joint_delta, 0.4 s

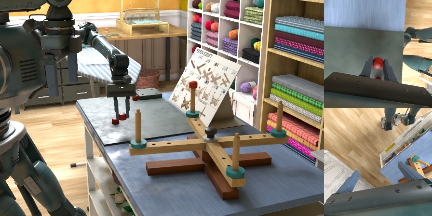R joints -7 126 28 110 -50 93 -148, 353 -325 360, 0 0 -100, 0 100 0, 110. L joints 78 83 -97 131 -95 58 -23, 334 257 69, 11 -33 -94, -94 -35 1, 29. Torso joints 397. Base. Camera 744 -1241 634, -16 93 -33, 99 17 0

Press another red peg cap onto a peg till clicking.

R501501501498501501499500 L586368540489542581634471 T499 B500500500
